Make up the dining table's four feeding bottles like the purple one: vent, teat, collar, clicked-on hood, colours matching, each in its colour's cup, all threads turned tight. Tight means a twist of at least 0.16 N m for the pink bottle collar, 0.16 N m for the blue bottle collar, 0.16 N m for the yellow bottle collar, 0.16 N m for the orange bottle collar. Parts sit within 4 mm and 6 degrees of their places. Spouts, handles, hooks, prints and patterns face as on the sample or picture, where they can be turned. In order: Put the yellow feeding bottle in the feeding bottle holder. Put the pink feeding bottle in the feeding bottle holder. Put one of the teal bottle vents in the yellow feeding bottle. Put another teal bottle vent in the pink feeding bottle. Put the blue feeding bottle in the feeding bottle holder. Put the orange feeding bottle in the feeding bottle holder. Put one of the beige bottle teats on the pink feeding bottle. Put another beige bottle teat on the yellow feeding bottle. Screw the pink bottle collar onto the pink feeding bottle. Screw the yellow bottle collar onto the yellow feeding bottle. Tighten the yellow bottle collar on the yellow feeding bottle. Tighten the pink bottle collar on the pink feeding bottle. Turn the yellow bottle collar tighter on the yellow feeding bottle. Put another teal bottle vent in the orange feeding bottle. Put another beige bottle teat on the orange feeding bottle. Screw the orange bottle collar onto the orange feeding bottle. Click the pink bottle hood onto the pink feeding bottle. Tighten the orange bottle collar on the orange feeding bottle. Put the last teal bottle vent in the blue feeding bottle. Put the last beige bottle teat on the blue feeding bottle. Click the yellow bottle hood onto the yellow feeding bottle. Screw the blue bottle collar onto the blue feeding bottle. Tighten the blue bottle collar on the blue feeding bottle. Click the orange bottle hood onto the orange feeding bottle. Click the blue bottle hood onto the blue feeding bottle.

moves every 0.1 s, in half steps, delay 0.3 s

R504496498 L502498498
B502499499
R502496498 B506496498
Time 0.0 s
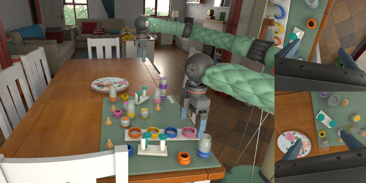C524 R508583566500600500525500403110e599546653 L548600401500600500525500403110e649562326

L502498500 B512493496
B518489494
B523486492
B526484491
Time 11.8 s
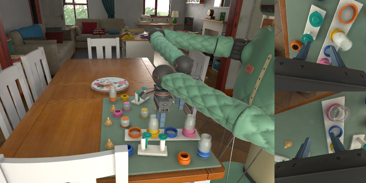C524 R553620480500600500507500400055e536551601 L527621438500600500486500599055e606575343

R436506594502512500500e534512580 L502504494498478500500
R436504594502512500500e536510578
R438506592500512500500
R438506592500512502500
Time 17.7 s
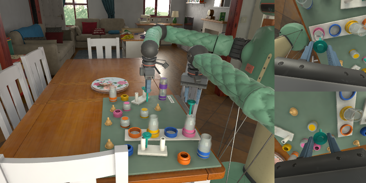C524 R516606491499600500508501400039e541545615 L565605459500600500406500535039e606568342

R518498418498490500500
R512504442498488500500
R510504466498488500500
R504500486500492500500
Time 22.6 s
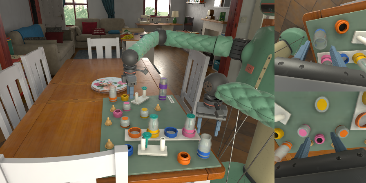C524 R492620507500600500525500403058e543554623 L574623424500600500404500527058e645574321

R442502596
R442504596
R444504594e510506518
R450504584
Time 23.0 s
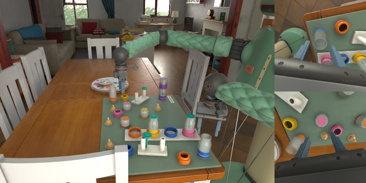C524 R477622530500600500525500403058e549556633 L574623424500600500404500527058e646574321

R458502570
R472502548
R484500528
R496498510
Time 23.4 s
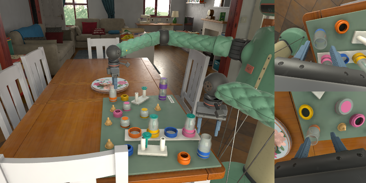C524 R465623549500600500525499403058e553557640 L574623424500600500404500527058e645574321

hold
hold
hold
hold
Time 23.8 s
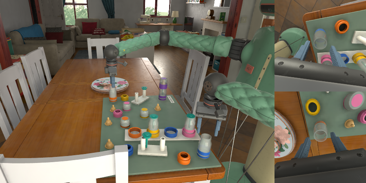C524 R462624554500600500525500403058e554558642 L574623424500600500404500527058e645574321

R502496500
R502496498
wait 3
R502510502 L502510498
R502522502 L502522498
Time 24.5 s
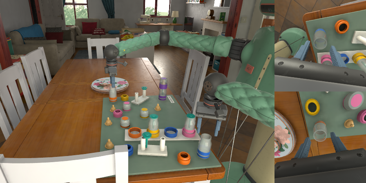C524 R462623554500600500525500403058e553557642 L574623424500600500404500527058e645574321

R502526502 L502528498
R502522500 L502524500
R502516500 L502516502
R502510500 L502508502
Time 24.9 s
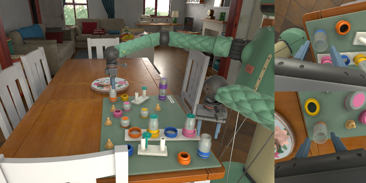C524 R462627554500600500525500403058e553559642 L574627424501600500404501527058e646575321

L502502500
hold
hold
R502498502500500500478 L502496502500500502478
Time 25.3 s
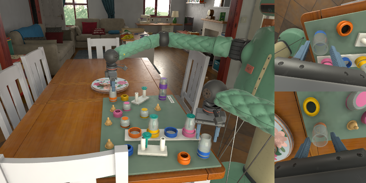C524 R462630554500600500525500403058e553561641 L574630424501600500404500527058e646577321

hold
L502498500
R502496500
hold
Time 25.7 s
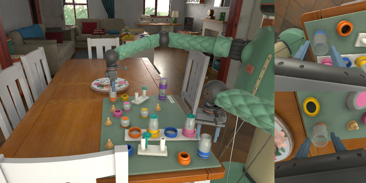C524 R462631554500600500525500403058e553561641 L574631424500600500404500527058e647577321

hold
L502498500500500500500
R502490500 L500492502e488494504
R504482496 L498484504
R508466486 L492470514
R514454472 L482462528
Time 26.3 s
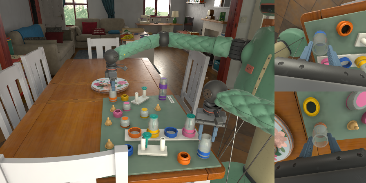C524 R462631554500600500525500403041e553561641 L574631424500600500404500527041e647577321

R524448446 L462462550
R532452422e474478454 L446470570
R538458408 L438476580
R538466408 L436478580
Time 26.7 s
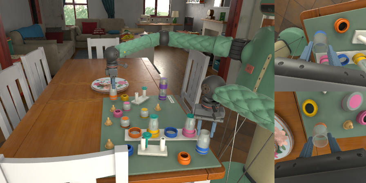C524 R463626552500600500525500403041e553558640 L572627426500600500404500527041e642575322

R542474404 L436482582e394502566
R542486404 L440490580e402500568
R544492400 L448498572e416504564
R540496404 L458506556
